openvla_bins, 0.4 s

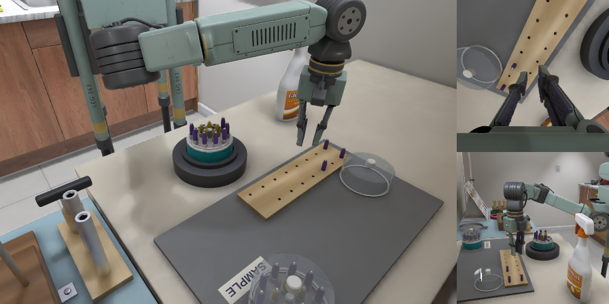R 179 -36 650, -3 80 60, -94 -22 25, 20. Base. Camera 456, 2 -80 -60

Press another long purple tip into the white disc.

157 151 136 128 125 127 43 128 128 128
